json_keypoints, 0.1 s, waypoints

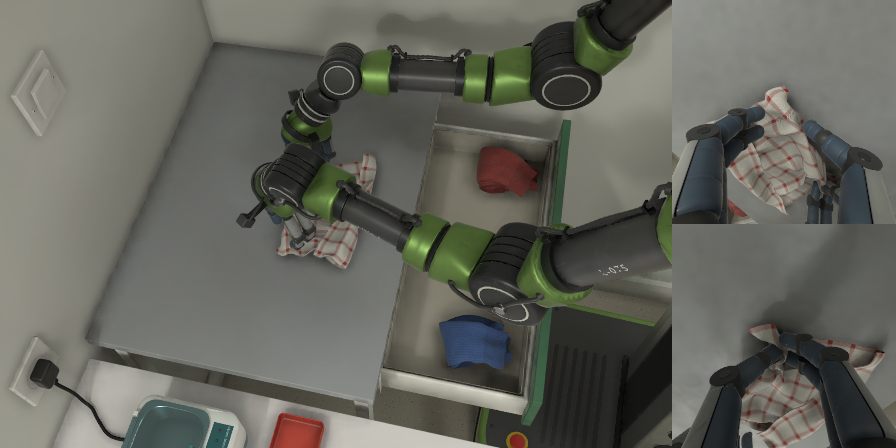R 651 -102 168, 4 0 -100, -77 -64 -3, 0, tips 0 -9 145, 12 3 146, -12 5 147. L 646 44 183, -2 1 -100, 86 -51 -2, 42, tips 0 30 146, 12 -29 147, -12 -29 147. Base. Camera 304 627 1277, 20 -48 -85, -96 -28 -7
{"right": {"points": [646.4, -101.9, 287.7, 658.4, -95.3, 168.1, 643.0, -108.0, 167.5], "thumb": [0.0, -9.0, 145.3], "index": [11.5, 3.0, 146.3], "middle": [-11.5, 4.5, 146.7]}, "left": {"points": [648.0, 42.8, 302.8, 672.2, 28.0, 182.2, 618.9, 59.8, 183.5], "thumb": [0.0, 30.1, 145.5], "index": [11.5, -28.8, 146.9], "middle": [-11.5, -29.2, 146.7]}, "base": [0.0, 0.0, 0.000]}

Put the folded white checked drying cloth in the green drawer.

{"right": {"points": [646.3, -101.8, 287.8, 658.3, -95.2, 168.2, 642.9, -108.0, 167.6], "thumb": [0.0, 15.6, 131.8], "index": [11.5, -15.5, 136.8], "middle": [-11.5, -14.0, 137.1]}, "left": {"points": [649.5, 41.8, 276.0, 673.9, 28.2, 155.2, 620.4, 59.5, 156.8], "thumb": [0.0, 30.4, 145.5], "index": [11.5, -29.1, 147.4], "middle": [-11.5, -30.0, 146.9]}, "base": [-0.1, 0.0, 0.000]}
